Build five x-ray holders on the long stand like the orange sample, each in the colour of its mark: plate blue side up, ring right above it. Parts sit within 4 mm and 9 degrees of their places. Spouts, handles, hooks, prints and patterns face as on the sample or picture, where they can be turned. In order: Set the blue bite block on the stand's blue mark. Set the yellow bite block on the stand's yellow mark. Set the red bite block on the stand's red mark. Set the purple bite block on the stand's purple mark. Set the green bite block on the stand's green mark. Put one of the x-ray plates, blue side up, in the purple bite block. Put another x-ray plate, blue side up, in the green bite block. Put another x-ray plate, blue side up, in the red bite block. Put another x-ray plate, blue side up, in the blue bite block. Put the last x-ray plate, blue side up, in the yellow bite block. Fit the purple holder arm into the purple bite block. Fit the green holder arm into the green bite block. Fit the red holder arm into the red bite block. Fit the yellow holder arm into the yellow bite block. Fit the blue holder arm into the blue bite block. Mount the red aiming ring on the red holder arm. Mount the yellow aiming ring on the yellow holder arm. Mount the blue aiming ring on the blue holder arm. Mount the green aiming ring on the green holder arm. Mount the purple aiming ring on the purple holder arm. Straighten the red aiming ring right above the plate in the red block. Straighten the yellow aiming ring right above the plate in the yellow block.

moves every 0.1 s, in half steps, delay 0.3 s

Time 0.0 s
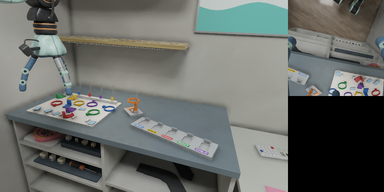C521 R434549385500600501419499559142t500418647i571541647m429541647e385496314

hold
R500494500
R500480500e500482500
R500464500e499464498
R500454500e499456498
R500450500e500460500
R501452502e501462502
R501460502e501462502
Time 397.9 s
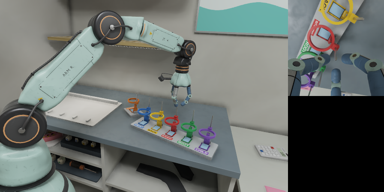C521 R546586450500600500557500582022t500481646i516509647m484509647e472507407

R500536500t500504498i493496497m506496497
R500524500t500502500i499499500m501499500
R499516498t500505498i492495496m508496496
R499512498t500510495i487492492m513492492
R500510500t500499501i503502501m498502501
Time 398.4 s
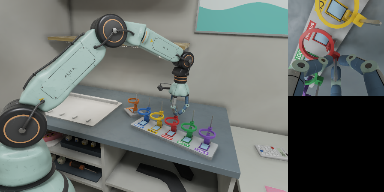C521 R546598450500600500557500582009t500487646i511506646m489506646e474510408

R500512500t500497502i505504503m495503503
R499512498t500496502i506504503
Rt500497502i506504503m495503503
Rm494503503
Rt500500501i506503503m493502503
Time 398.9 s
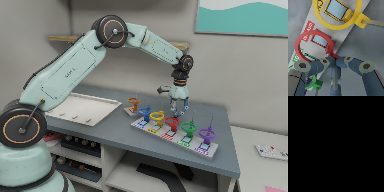C521 R546601450501600500557499582004t500489646i508505645m492505645e474510409

Rt500501500i506503504m493502504
Rt500501499i507502504
R500504500m493501503
R499496498i503500501
R499488498i498498499m500499500
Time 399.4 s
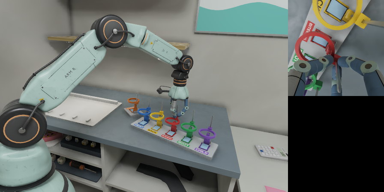C521 R546600450501600501557499582010t500486647i511508647m489508646e474510409

R497490495i496498498m504498499
R496496493m505498498
R496502493
R497508495
R498514497
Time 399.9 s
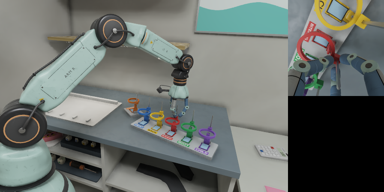C521 R546599449501600500557499582013t500487647i513507648m486507648e474509408

R499512498
hold
Ri499500499
Rm497502502
hold
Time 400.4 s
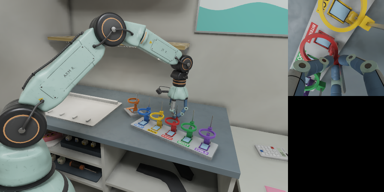C521 R545601448501600501557499582008t500487647i512507647m491505645e473509408

Rm496502503
Rm495503503
hold
Ri498499500m494503504
Rm494503504
R500498500t500491500i507504500m485508504
R500474500i509505499m484509503
R501444502i508504500m485509502
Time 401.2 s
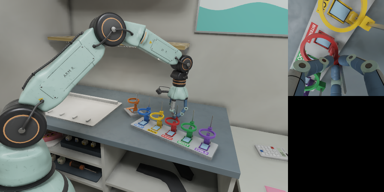C521 R545600448501600501557499582008t500487646i511507647m491506645e473509408

R501418502i504502500m498501499
R499404503m504498498
R499396506498500501500
R485420514m504498499
R460478533
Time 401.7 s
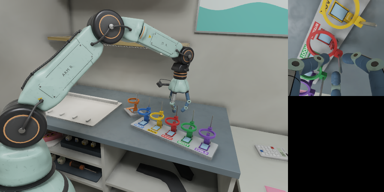C521 R545589448501600500557499582032t500478646i519511646m475514648e471506406

R443526544
R441542545
R452542536
R467532526
R478522517
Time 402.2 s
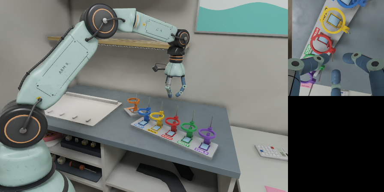C521 R537576454500600500557500582028t500478646i519511646m481511647e466502407

R488512508
hold
hold
R502510499t500503500i497499500m503498500
R502522499t500505500i496498500m504497500
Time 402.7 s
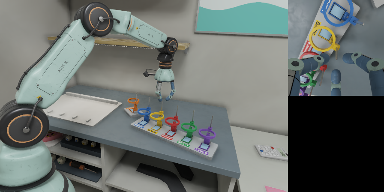C521 R529584461500600500557500582028t500478646i519511646m481511647e462501410

R500534500m505497500
R500544500t500505500i496498500m505497500
R499548498t500505500i496498500m504498500
R497544495i496498500
R497534495t500502499i496498499m504498498
